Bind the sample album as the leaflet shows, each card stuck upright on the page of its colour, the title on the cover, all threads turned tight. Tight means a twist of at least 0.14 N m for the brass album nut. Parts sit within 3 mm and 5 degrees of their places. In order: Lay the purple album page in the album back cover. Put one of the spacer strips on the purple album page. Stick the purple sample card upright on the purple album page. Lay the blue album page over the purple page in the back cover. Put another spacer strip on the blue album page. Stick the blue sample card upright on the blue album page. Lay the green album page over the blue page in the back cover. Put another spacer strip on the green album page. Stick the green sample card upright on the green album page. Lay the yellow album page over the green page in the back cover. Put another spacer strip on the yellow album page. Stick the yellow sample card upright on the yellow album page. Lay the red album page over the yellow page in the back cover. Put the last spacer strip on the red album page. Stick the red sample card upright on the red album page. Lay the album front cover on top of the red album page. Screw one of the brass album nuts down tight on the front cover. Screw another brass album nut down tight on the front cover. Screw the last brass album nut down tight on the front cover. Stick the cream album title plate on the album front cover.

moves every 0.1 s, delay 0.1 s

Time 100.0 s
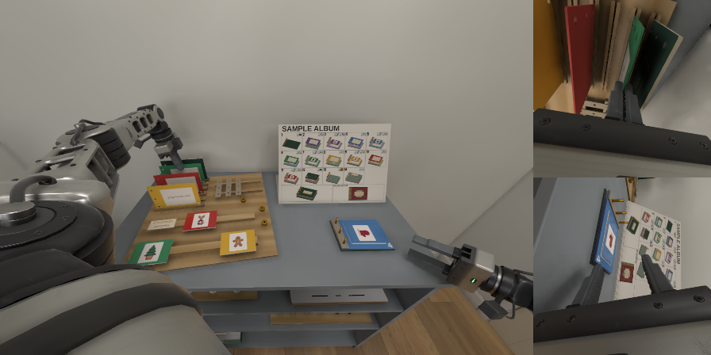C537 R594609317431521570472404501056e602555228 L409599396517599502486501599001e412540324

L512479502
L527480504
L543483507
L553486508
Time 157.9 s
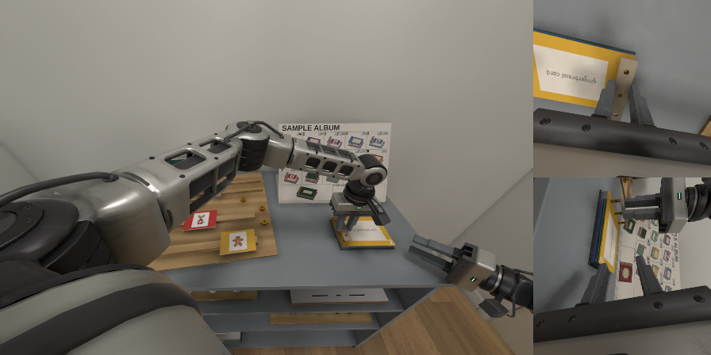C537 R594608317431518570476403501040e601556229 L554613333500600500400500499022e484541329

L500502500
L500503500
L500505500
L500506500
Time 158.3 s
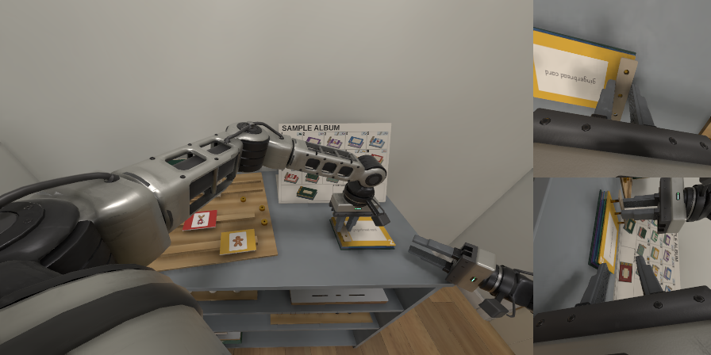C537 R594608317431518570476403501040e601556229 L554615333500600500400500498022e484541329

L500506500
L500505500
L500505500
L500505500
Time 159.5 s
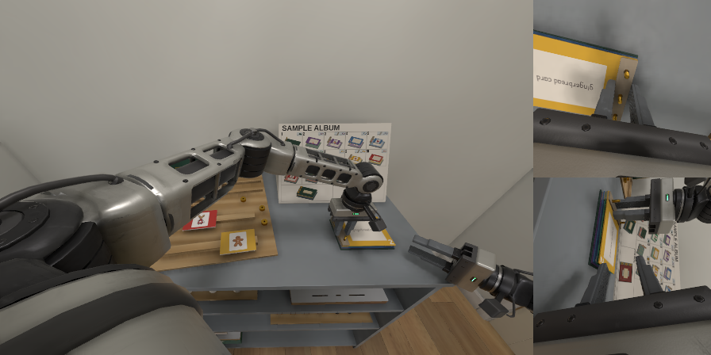C537 R594608317431518570476403501040e602556229 L554619333500600500400500498022e485544328

hold
hold
L500500500
L500499500
L500493500
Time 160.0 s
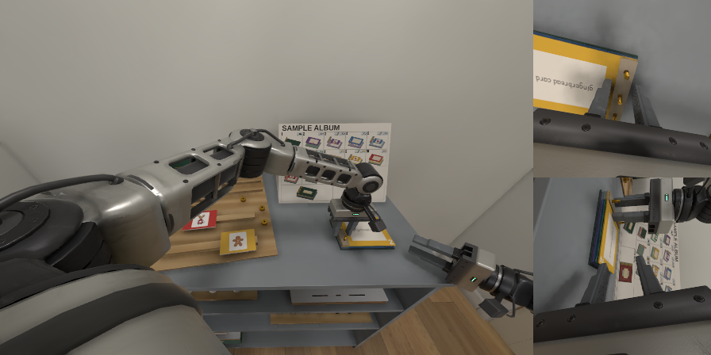C537 R594608317431518570476403501040e601556229 L554619333500600500400500498032e485544328

L499486500500500500540
L493478499500503500540
L485475498500507500540
L468480497500516500524e469484514
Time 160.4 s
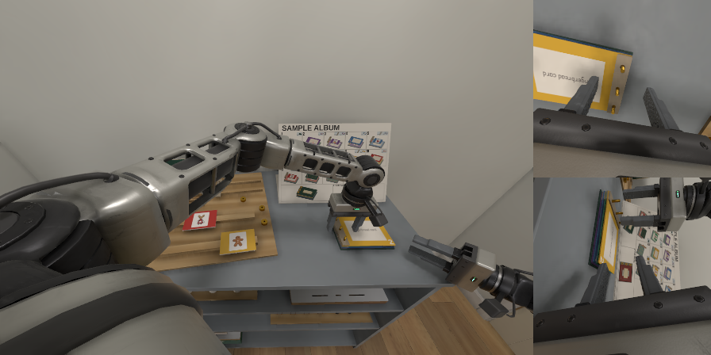C537 R594608317431518570476403501040e601556229 L550610332500600500400500506089e481540331

L453489496500523500500e453485516
L443495495500527500500
L439497494499529501500
L439497495499530501500
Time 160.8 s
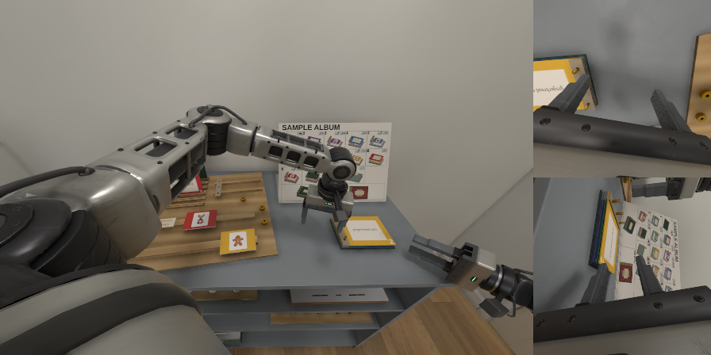C537 R594608317431518570476403501040e602556229 L526607330500600500410500544092e459535336

L439498495500530501500
L439498494500530501500
L439497494500530501500e441493489
L439497495499530501500
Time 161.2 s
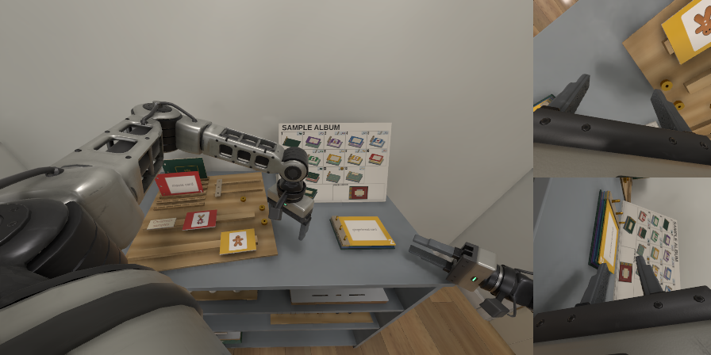C537 R594608317431518570476403501040e601556229 L500606328500600501438500578092e434534334

L440497495499529501500
L443498495500527501500
L449498495500525500500
L458498496500521501500
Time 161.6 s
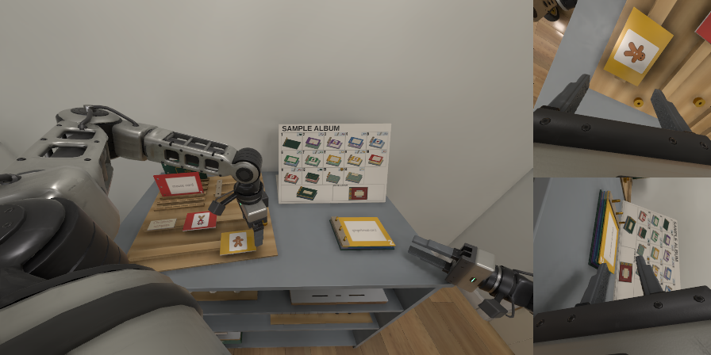C537 R594609317431518570476403501040e601556229 L479606326500600501468500595092e409533323

L467499497499516501500
L478499498499511501500
L487500498500507500500
L494500500
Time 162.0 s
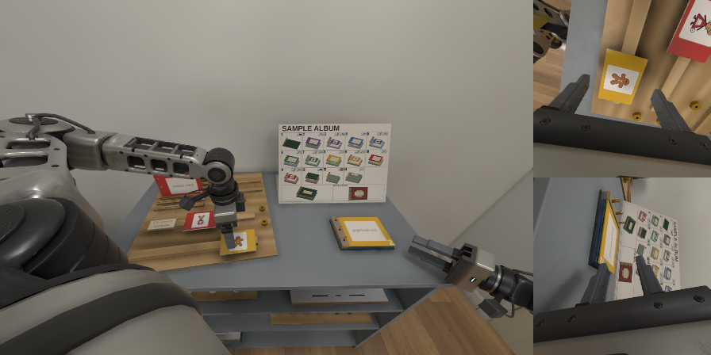C537 R594609317431518570476403501040e601556229 L469605325500600500486500599092e400534315

hold
hold
hold
L501503500
L500507500
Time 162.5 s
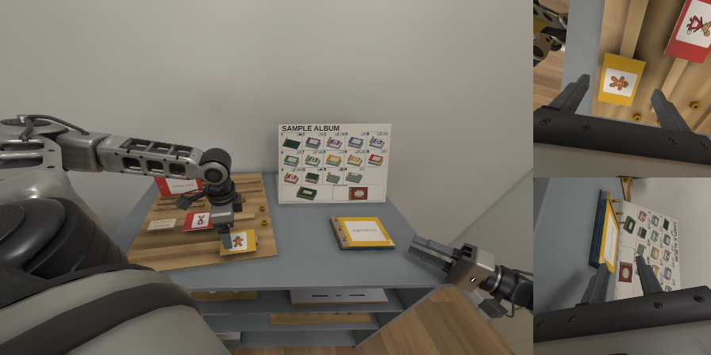C537 R594609317431518570476403501040e601556229 L468605325500600500486500599092e399534314

L500513500
L500518500
L500521500
L500521500
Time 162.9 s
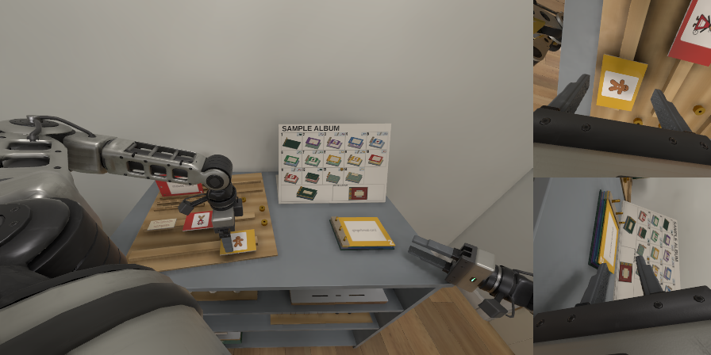C537 R594609317431518570476403501040e601556229 L469613325500600500486500599092e401535316

L500517500
L500513500
L501509500
L500506500
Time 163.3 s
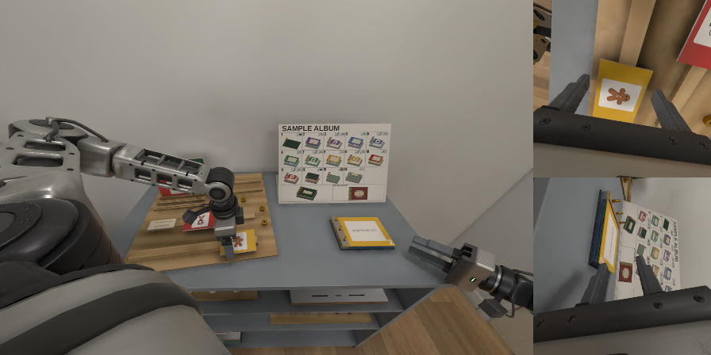C537 R594609317431518570476403501040e601556229 L469619325500600500486500599092e403536318

hold
hold
L500500500499500500479
hold
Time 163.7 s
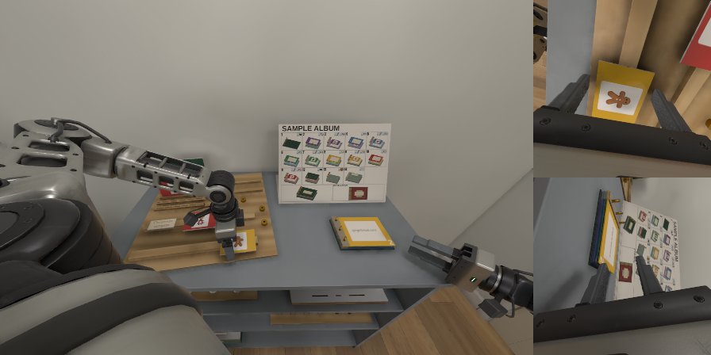C537 R594609317431518570476403501040e601556229 L469619325500600500486500599086e403536318

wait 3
L500500500500500500496
hold
hold
L500493500
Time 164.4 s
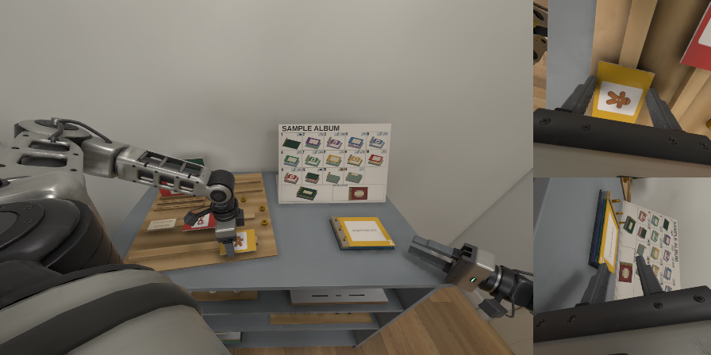C537 R594609317431518570476403501040e601556229 L469619325500600499486501599073e403536318

L502485500
L507478501
L516476502500501501500
L533483504e528496524
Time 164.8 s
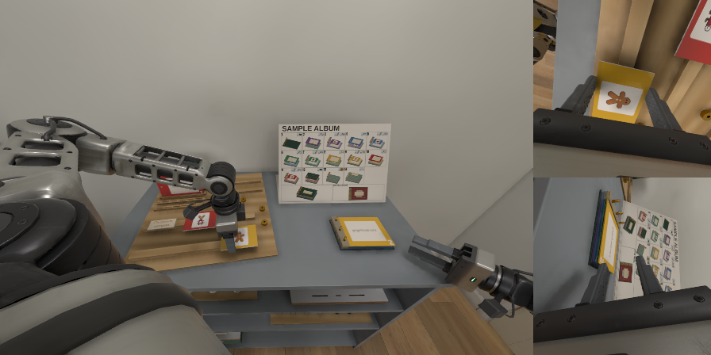C537 R594608317431518570476403501040e601556229 L472611326500600500486500599073e404535318

L549493506500502500500e546494534
L557499507500502500500e557496534
L560500507501502500500
L560500506501502499500
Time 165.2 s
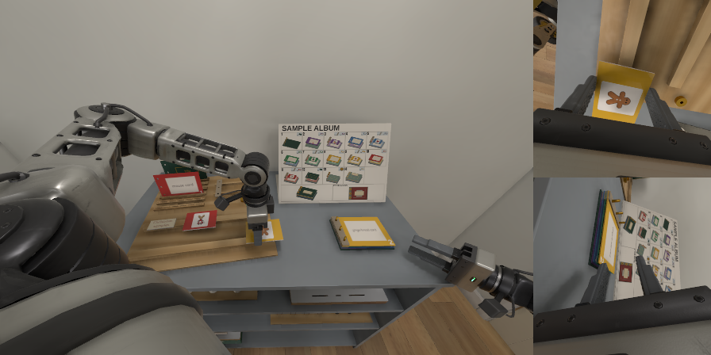C537 R594608317431518570476403501040e601556229 L494609328499600500489500599073e426533332

L560500507500502499500
L560500507500502499500
L560500507500503500500
L561500507
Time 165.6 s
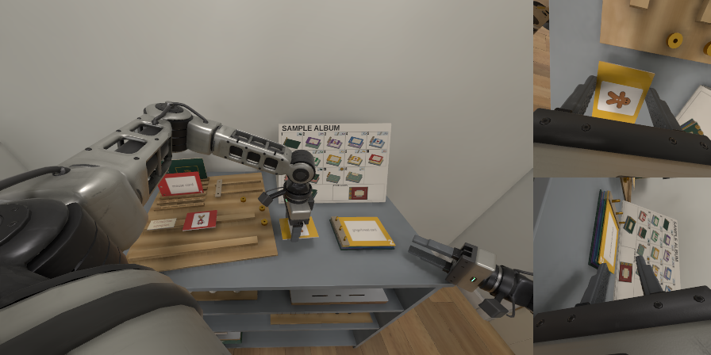C537 R594608317431518570476403501040e601556229 L520609331499600500492500600073e451534337

L561500507501502499500e559504495
L560501506501503499500e557503490
L559500507e556505485
L556500507500502499500e554507481
